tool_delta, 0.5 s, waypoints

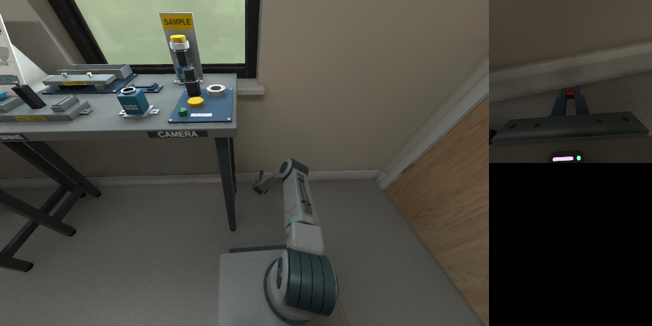R 111 979 736, 8 68 72, 100 -1 -10, 15. Base. Camera 1035, 0 73 69, 100 0 0

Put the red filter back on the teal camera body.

R596501395500500500485
